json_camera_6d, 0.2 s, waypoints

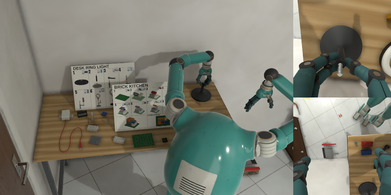R 649 57 1694, -2 75 67, -99 8 -12, 126, tips 0 -75 146, 12 74 147, -12 74 147. L 401 -98 2092, -3 75 66, -98 11 -17, 6, tips 0 12 144, 12 -14 146, -12 -8 145. Base. Camera 1416, 3 -75 -67
{"right": {"position": [0.649, 0.057, 1.694], "rotation": [0.142, 0.661, -0.737, -0.990, 0.081, -0.118], "gripper": 0.126, "thumb": [0.000, -0.075, 0.146], "index": [0.012, 0.074, 0.147], "middle": [-0.012, 0.074, 0.147]}, "left": {"position": [0.401, -0.098, 2.092], "rotation": [0.201, 0.652, -0.731, -0.979, 0.109, -0.172], "gripper": 0.006, "thumb": [0.000, 0.012, 0.144], "index": [0.012, -0.014, 0.146], "middle": [-0.012, -0.008, 0.145]}, "base": [0.000, 0.000, 0.000]}

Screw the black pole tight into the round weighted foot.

{"right": {"position": [0.649, 0.057, 1.694], "rotation": [0.142, 0.661, -0.737, -0.990, 0.081, -0.118], "gripper": 0.126, "thumb": [0.000, -0.075, 0.146], "index": [0.012, 0.074, 0.147], "middle": [-0.012, 0.074, 0.147]}, "left": {"position": [0.402, -0.098, 2.092], "rotation": [-0.298, 0.619, -0.727, -0.954, -0.222, 0.201], "gripper": 0.000, "thumb": [0.000, -0.011, 0.132], "index": [0.012, 0.008, 0.136], "middle": [-0.012, 0.006, 0.138]}, "base": [0.000, 0.000, 0.000]}
